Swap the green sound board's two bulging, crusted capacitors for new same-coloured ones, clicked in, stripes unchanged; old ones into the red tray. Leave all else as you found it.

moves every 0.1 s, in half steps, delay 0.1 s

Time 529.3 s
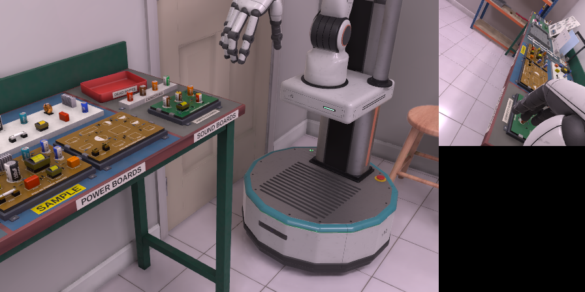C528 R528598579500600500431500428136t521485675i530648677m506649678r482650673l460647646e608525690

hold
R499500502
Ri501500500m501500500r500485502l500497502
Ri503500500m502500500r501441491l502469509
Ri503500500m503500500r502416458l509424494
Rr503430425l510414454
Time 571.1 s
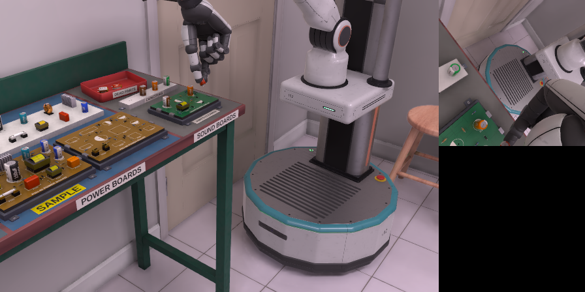C528 R489611564503593464539532586001t521551677i523582678m509564589r485561580l469560572e552553629

R506500501521438538500
R505500503518434534500
R504500502516430529500
R502498501517428523500
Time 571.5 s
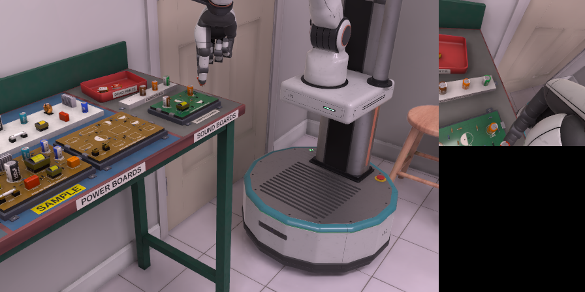C528 R489612565490597477487522597001t522551677i523582678m509564589r485561580l469560572e567542632

R500500500516426517500
R500502500515426515500
R499502502514426512500
R497502501514424512500
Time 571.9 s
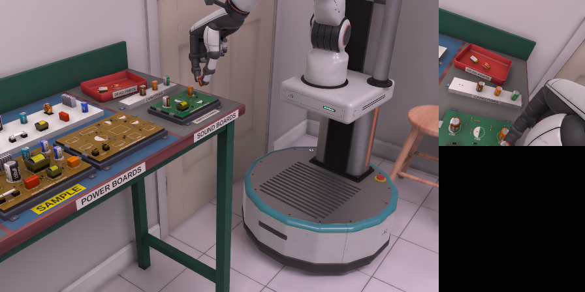C528 R489612565488598482436506577001t522551677i523582678m509564589r485561580l469560572e577534641

R497500501511424508500
R498500499510426507500
R497502501508424506500
R497504501505426503500
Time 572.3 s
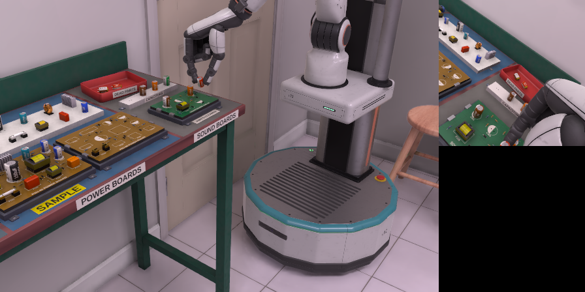C528 R488613565491599486405496530001t522551677i523582678m509564589r485561580l469560572e583528653

R496502500500430500500
R496500500496436500500
R495500502494448499500
R492500502494454499500
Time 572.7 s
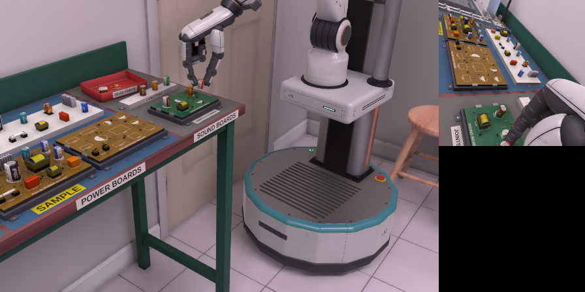C528 R488614564498599486402495479001t521551677i523582678m509564589r485561580l469560572e586526661

R494500503494462499500
R494500503492466498500
R495500502492468498500
R493502501493468496500
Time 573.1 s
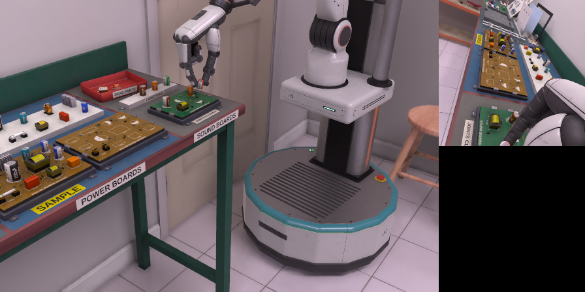C528 R487614564505598483415495448001t521551677i523582678m509564589r485561580l469560572e584526663

R493502501492466494500
R491502500493464492500
R492502498492460489500t502510497i501490497
R490502497491454486500
